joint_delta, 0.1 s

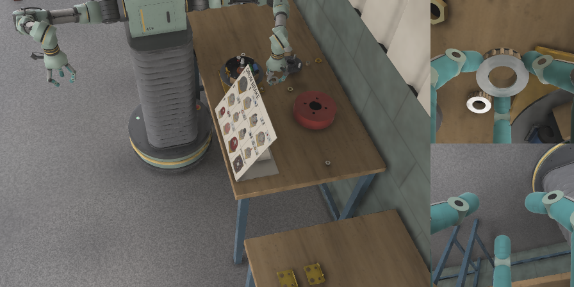R joints 132 75 -109 106 -127 138 29, 380 -449 272, 0 0 -100, -64 77 0, 50, tips 0 -33 147, 29 16 147, -29 17 147. L joints 111 80 -121 102 -118 95 -56, 395 505 65, 0 0 -100, 66 -75 0, 42, tips 0 29 146, 25 -14 146, -25 -15 146. Torso joints 335. Base. Camera 1788 -127 1518, -59 14 -80, 24 97 0

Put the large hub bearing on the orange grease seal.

R501501500501500500500501t500500500i500500500m501500500 L569514522546469613423486t500484494i480512491m520513491 B500500500
